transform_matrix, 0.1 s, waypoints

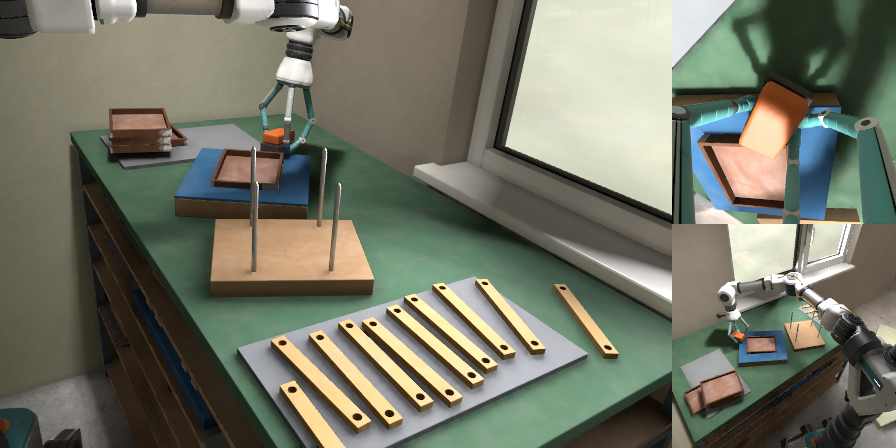R 443 -615 858, -14 15 -98, -67 -75 -2, 37, tips 0 -40 199, 6 16 194, -3 16 193. Base. Camera -809 -496 1290, 88 -18 -44, -16 -98 8
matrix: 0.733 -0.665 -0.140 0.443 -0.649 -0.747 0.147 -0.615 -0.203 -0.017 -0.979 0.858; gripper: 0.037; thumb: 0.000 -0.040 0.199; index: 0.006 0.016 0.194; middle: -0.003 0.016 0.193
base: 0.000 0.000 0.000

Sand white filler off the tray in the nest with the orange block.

matrix: 0.737 -0.661 -0.142 0.452 -0.645 -0.750 0.145 -0.628 -0.202 -0.016 -0.979 0.862; gripper: 0.021; thumb: 0.001 -0.005 0.190; index: -0.007 -0.003 0.186; middle: 0.003 -0.003 0.187
base: 0.000 0.000 -0.001
